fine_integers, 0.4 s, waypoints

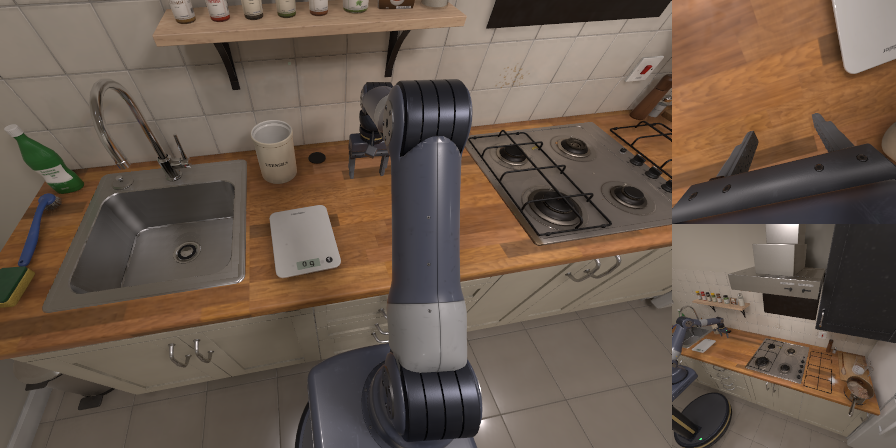R 632 -57 100, -1 3 -100, 1 100 3, 80. Base. Head -10 52. Camera 16 143 675, 61 -11 -79, -17 -99 0
63214,-5750,9964,-146,-31359,-432,7980,0,0,0,-1729,9064

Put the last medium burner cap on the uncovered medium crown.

63874,-5459,9964,267,-31517,-397,7980,-16,358,0,-1678,9063
